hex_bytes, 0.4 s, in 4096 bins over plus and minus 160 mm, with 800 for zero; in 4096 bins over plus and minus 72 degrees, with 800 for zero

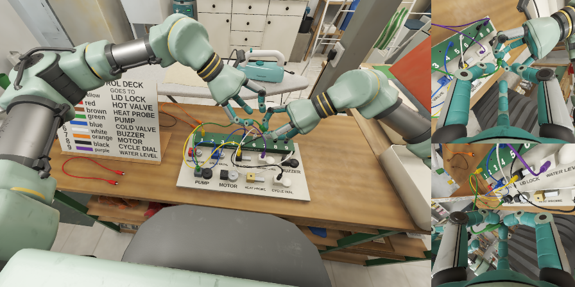R 149 392 353, -70 71 8, 25 35 -90, 10, tips 0 -15 132, 9 5 130, -12 7 132. L 100 315 359, 68 73 -8, 72 -69 -9, 34, tips 0 25 147, 21 -13 147, -22 -12 147. Base. Camera 1406, 0 78 63, 100 0 0

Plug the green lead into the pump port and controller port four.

80A8047F8800800800F378008008008008008008008008007FA7FF99F8367FF7F3C33800800800800800800800800800800800800
